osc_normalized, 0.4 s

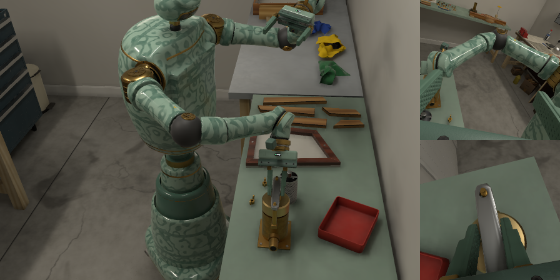R 559 -316 186, 22 -64 -73, -95 -32 0, 26. L 426 55 499, -13 -96 -23, -99 10 14, 110. Base. Camera 915 -1249 1104, -42 69 -59, 88 48 -7

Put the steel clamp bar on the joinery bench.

[0.002, 0.123, 0.228, 0.000, -0.007, 0.097, 1.00, 0.000, 0.000, 0.000, 0.000, 0.000, 0.000, -1.00, 0.000, 0.000, 0.000]
